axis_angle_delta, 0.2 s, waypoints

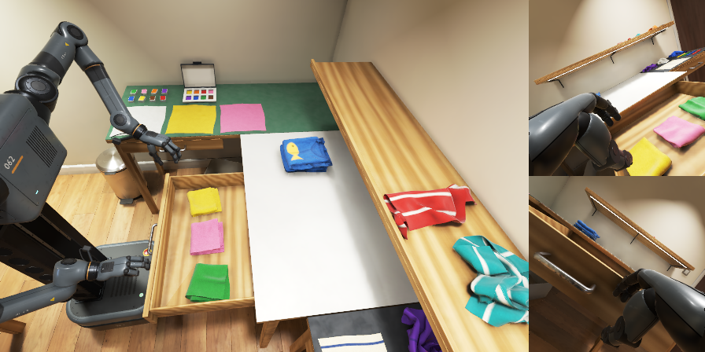R 290 -165 724, 52 6 -85, 86 -1 52, 56, tips 17 10 124, 27 83 125, 6 83 124, -13 41 67. L 418 179 942, 27 -31 -91, -93 17 -33, 56, tips 17 -10 124, 27 -83 125, 6 -83 124, -13 -40 67. Base. Camera 656 -577 1721, 14 62 -77, 99 -15 5

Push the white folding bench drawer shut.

right position: 0.4 0.0 -0.3; rotation: -0.17 0.98 -0.07 0.1; gripper: 5.6; thumb: 0.0 -0.1 0.0; index: 0.0 0.0 0.0; middle: 0.0 0.0 0.0; ring: 0.0 0.0 0.0
left thumb: 0.0 0.0 0.0; index: 0.0 0.0 0.0; middle: 0.0 0.0 0.0; ring: 0.0 0.0 -0.1
base: 0.0 0.0 0.0
